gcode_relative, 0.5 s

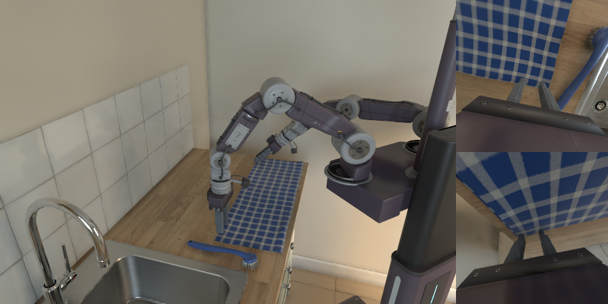R 644 162 19, 49 49 -72, -71 71 0, 35. L 230 558 34, 0 -1 -100, -70 71 0, 36. Camera -604 945 744, 81 -40 -43, -45 -89 -1

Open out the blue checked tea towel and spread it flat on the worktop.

T1 G91 G1 X0.0 Y0.0 Z0.0 A0.1 B-0.2 C-0.1 S15.6
T2 G91 G1 X0.1 Y0.0 Z0.0
